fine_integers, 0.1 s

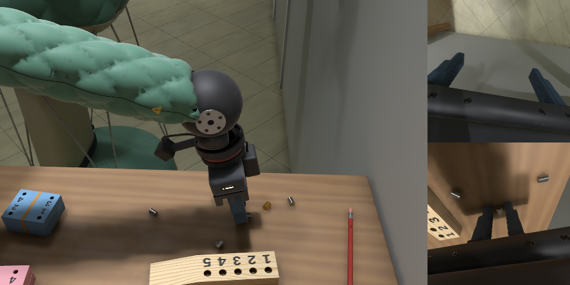R 568 -699 22, 21 5 -98, -21 98 0, 22. L 538 -77 310, 0 0 -100, 0 100 0, 110. Camera 611 -1188 564, -13 76 -64, 99 15 -1
56826,-69875,2192,-3033,29108,387,2200,53813,-7717,30966,26,-31390,-40,11000

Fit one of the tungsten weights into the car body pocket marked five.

56812,-69876,1385,-3065,29103,375,1706,53800,-7689,30978,28,-31401,-20,11000
